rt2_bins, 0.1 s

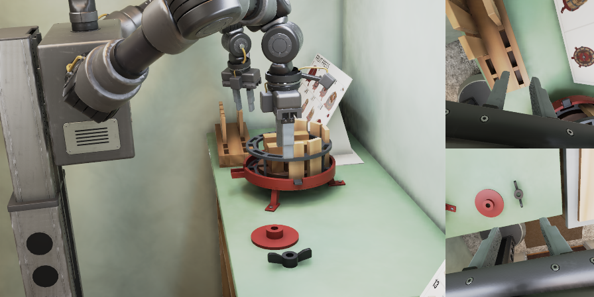R 430 -358 271, 0 0 -100, -8 -100 0, 60. L 482 299 172, 11 14 -98, 78 -63 0, 32. Base. Camera 141 -1444 676, 14 93 -34, 98 -17 -6

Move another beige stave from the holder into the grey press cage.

0 128 128 128 128 128 128 116 117 145 125 131 128 158 181 128 128 128
